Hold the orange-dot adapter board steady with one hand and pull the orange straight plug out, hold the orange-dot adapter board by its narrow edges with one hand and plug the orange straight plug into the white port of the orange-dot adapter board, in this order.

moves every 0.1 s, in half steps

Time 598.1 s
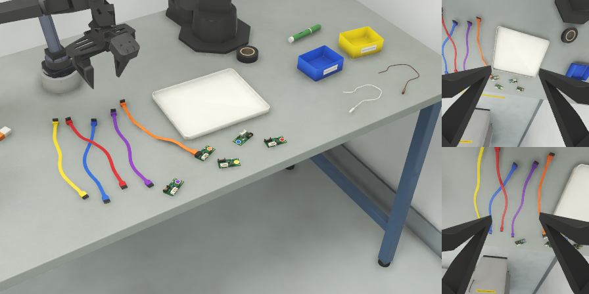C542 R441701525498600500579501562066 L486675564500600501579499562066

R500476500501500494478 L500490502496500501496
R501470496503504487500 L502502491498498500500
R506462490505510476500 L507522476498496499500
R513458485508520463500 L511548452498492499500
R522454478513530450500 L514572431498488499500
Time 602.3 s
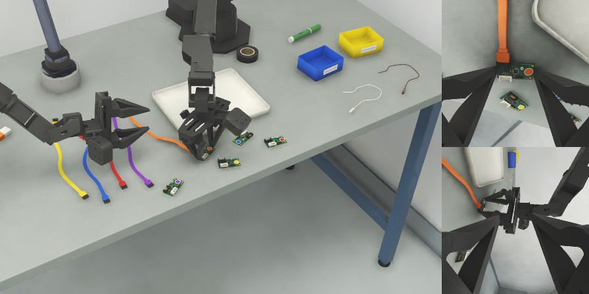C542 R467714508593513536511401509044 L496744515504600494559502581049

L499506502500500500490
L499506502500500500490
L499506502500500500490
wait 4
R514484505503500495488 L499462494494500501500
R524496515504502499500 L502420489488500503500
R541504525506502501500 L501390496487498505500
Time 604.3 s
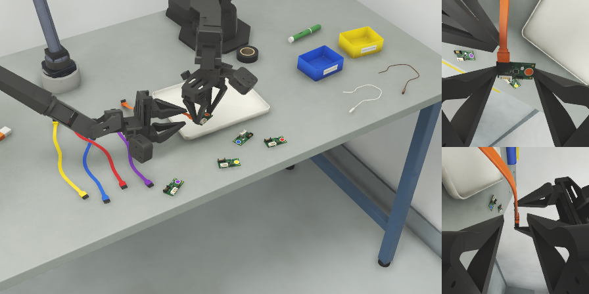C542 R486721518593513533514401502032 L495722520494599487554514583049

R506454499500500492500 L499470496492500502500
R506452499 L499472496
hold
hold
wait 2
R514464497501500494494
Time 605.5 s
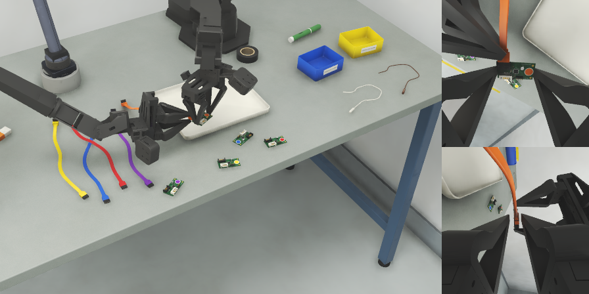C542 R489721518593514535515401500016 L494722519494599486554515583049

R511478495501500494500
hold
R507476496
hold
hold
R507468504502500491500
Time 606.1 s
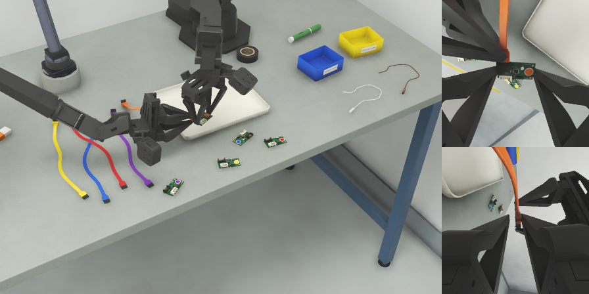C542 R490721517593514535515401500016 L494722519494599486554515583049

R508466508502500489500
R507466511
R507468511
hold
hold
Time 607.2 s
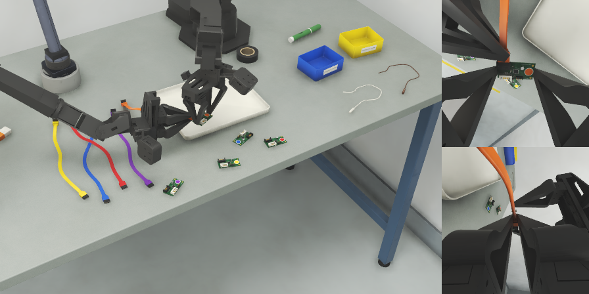C542 R490720518593512535513401499005 L494722519494599486554515583049

R504474509499498494500 L513470495493498497500
R501474520499496494500 L523470494491496496500
R499476531499494494500 L535468492490494494500
R499476539497492495500 L545468489490492492500
R496476544497490495500 L549468490
R497478548 L553468489
R496478550 L553468489490490492500
L555468489
R497478548499490494500
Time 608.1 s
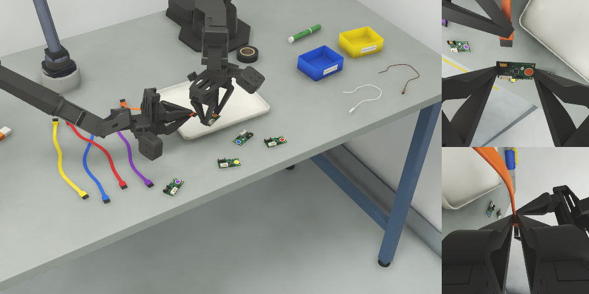C542 R490721523592513538513401501005 L500722519498599486551514585049

R500476525499494494500
hold
hold
R503476503
hold
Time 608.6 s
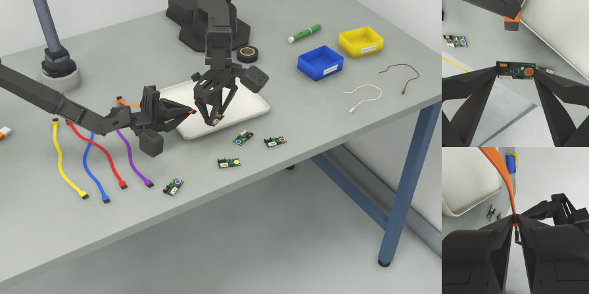C542 R490721524591513539513401502005 L501722519498599485551514585049

L503468493491502498500
R502466501 L503472493493524496500
R504458499500500492500 L501476494494552491500
R503456497 L499480494495586487500
L499486494494610483500
R503454497 L496488493493626481500
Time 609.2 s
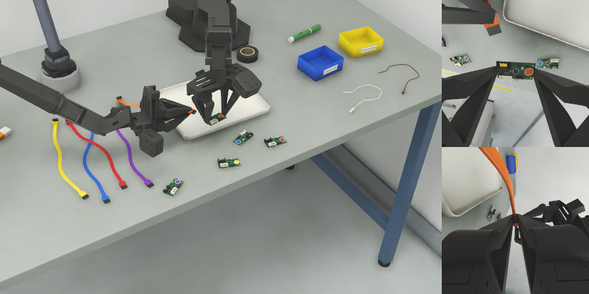C542 R489721524591513539513401502005 L501722519498599486581510558049

L492488492493632481500
L487488491494636483500
L481486490494636485500
L476484487495638487500
L472482486493638487500
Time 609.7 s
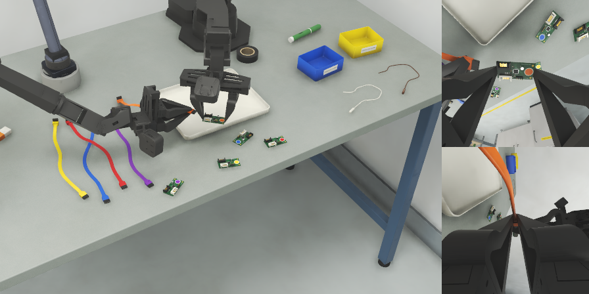C542 R489721524591513539513401502005 L500722519496599487594499467049

R503444495 L467482483491640490500
R501434494502502489500 L465480482491640490500
R500430490501504487500 L465480482489640490500
R498430484501508487500 L465482484487638491500
R496430482501508487500 L468484485486638491500
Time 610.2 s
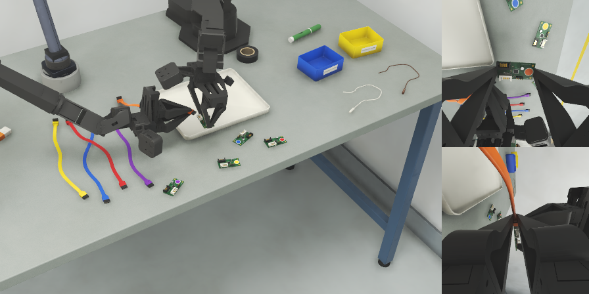C542 R489721523592513538513401502005 L494722517491599489524491403049

R496432482503508487500 L472484488486636491500
R497432486 L481484488486616493500
R500432490501504487500 L487484491488590495500
L492486492491556496500
R501432496 L494484493
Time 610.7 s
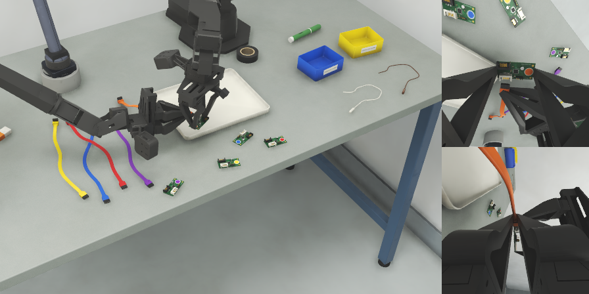C542 R489721521593512535513401501005 L491722516489599491450486414049

R501442498500502490500 L499478494494510499500
R502452500500500492500 L501470494492502500500
R500456502 L503468493
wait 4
R502462500501502494500 L499472494492502500500
R504468499501502496500 L497474495493502497500
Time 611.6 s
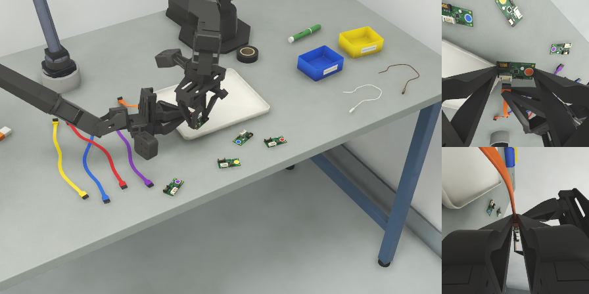C542 R489721521593512534513401501005 L491722516489599491447486417049

R504464499 L495472495
R502460501 L495468495492502500500
R502458501503500493500 L495468495
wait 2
R503458503 L493472497495500503500
R501460504500498490500 L490474500495500505500
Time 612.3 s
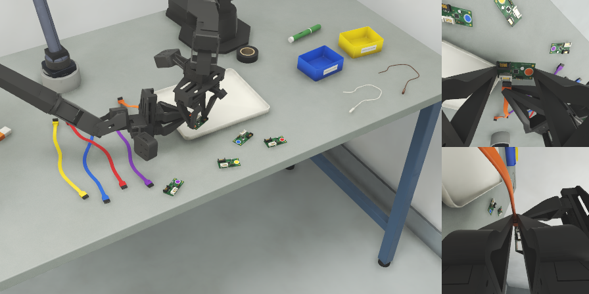C542 R489721521593513533514401500005 L490722516489599490446486417049

R503456503 L488472501
R502452501 L488468501495500505500
R503452495502500489500 L486468501495502505500
R505450488502502489500 L480468503495502505500
R506450482504504491500 L472468503496502507500
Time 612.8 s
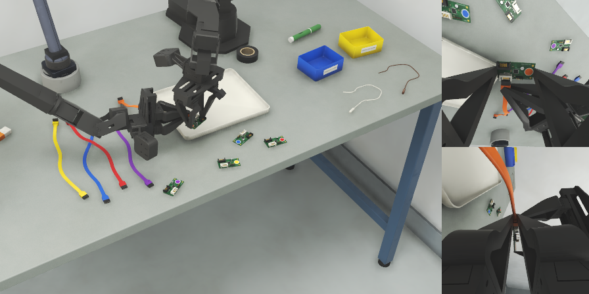C542 R489721521593512534513401500005 L489721516487599491446485417049

R506448474504506491500 L464468504496504507500
R506448474 L464470504
hold
R506448474
hold
R508448471 L462470505497504507500
R509456459504510493500 L447472511499506506500
R512464446505512495500 L429474515502506508500
R513462433505516495500 L418470517500508510500
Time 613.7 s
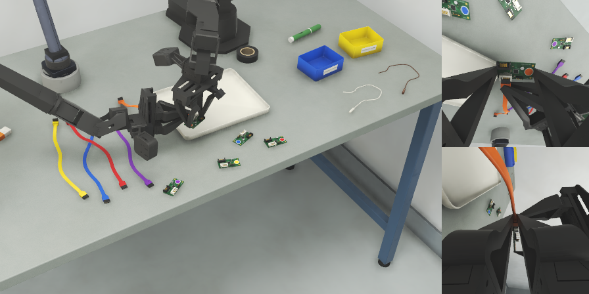C542 R489721521593512534513401500005 L488721517486599492446486417049

R515458424505518495500 L410464517
R516458420 L408464518499510513500
R516458418505518495500 L410464517
hold
R516456422 L413464516
R513456443503512493500 L437466511498506509500
R509454469502508491500 L462468503495504503500
R504456493500502492500 L489468496494502499500
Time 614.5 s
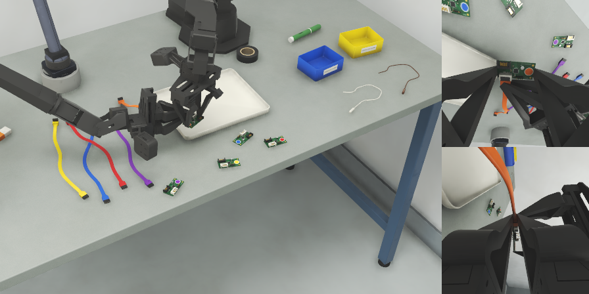C542 R489721521594512533513401499005 L487721517487599493446487417049

R499458515498498492500 L511468493490500494500
R499458521498496492500 L517468492
hold
R501458514 L510468491
R502456508500498492500 L503470493492500500500
R503456505 L501470494
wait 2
R503456503500500492525
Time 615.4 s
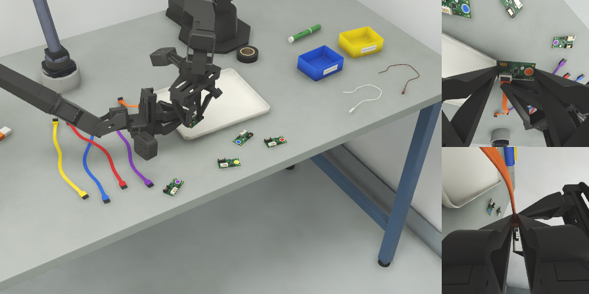C542 R489721521593512533513401500005 L488721517488599493446487417049

R501454498
R486444491 L501470494494500499500
R465432484502500489500
R439422476
R418410468 L500472492
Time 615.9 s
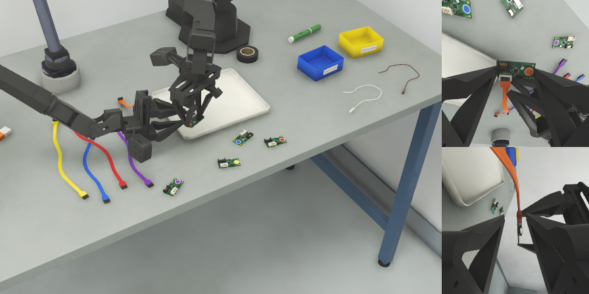C542 R484721520593513534514401500030 L488721517488599493446488417049

R405410463499502486500 L505490486497502497500
R400414460 L509512479501502494500
R409416464499500488500 L513540470506504490500
R428420472 L516560463507506488500
R452430481 L514570464505506488500
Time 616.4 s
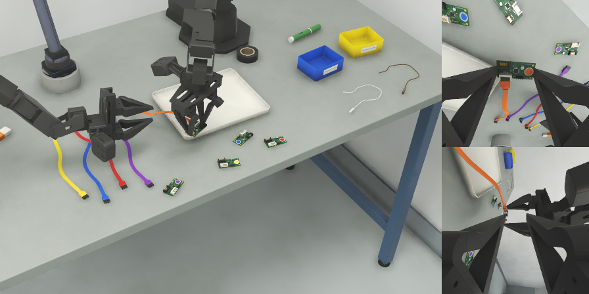C542 R467715513594512533512401500030 L490727514493600497444493417049

L511574467504504491500
L505568478
L503556485499502496500
L500538490498502499500
L499526494
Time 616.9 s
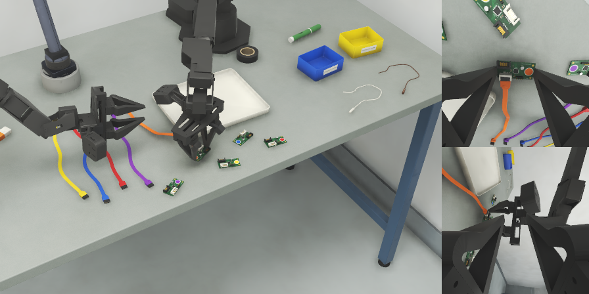C542 R464713512594512533512401500030 L491741511497600500443498418049

L498518499500502500500
L498512500
L498508500
L498504500
L498502499
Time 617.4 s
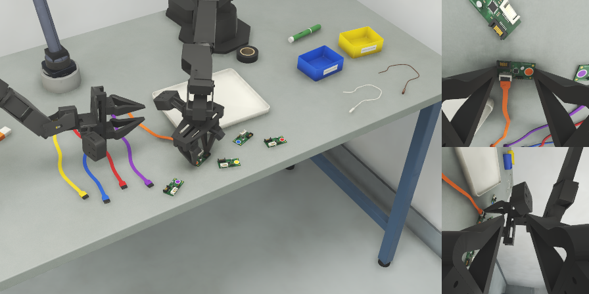C542 R464713512594512533512401500030 L491744511497600500442498418049

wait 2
L499484494496500501513
L500470490494500499500
L500466490
L500462490492500500500
L499438488490500500500
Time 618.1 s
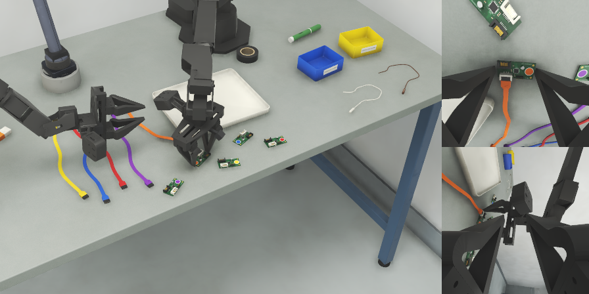C542 R464713512594512533512401500030 L491744511497600501442499418060

L497410488488500501500
L499382502
L501358514486498501500
L501348531
L503356549490498500500
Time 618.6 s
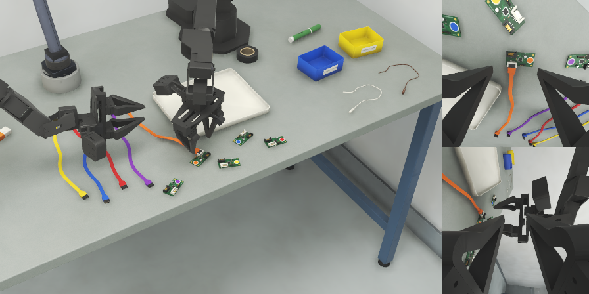C542 R464713512594512533512401500030 L492733514497600500443498418062

L504376552
L505396546
L504420532
L502438518
hold
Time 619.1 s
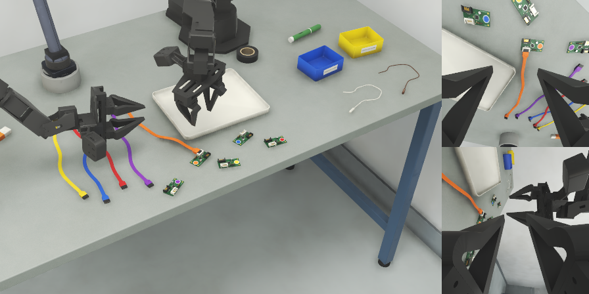C542 R464713512594512533512401500030 L492722522497600500443498418062

hold
hold
hold
hold
hold
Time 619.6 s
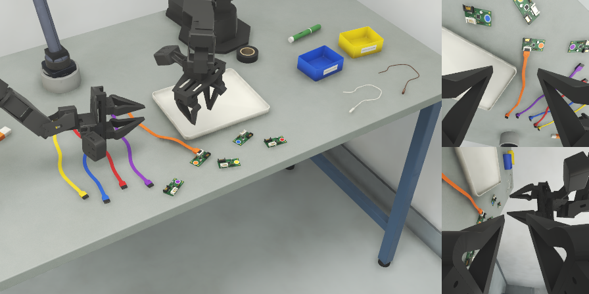C542 R464713512594512533512401500030 L492722522497600500443499418062

hold
hold
hold
hold
hold
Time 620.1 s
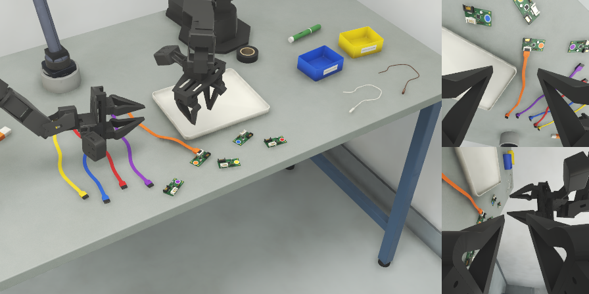C542 R464713512594512533512401500030 L492722522497600500443499418062

done
